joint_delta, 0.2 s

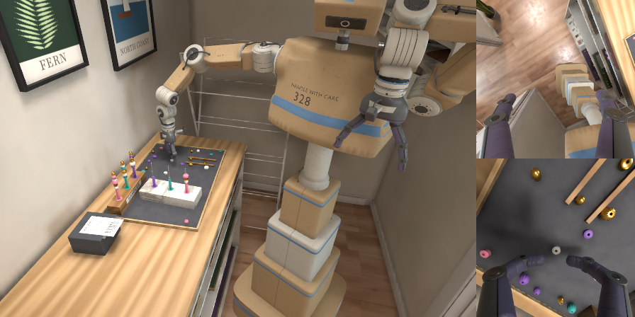R joints 75 75 -125 70 -40 12 23, 249 -623 36, 0 0 -100, 36 93 0, 30, tips 0 -24 130, 0 23 131. L joints 144 29 -112 107 -84 46 -108, 333 237 456, 0 0 -100, 0 -100 0, 126, tips 0 75 146, 0 -74 147. Torso joints 672. Base. Camera 978 363 806, -66 -52 -54, -64 77 4

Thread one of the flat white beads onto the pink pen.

R488493501494511502505498t500501500i500499500 B500500500
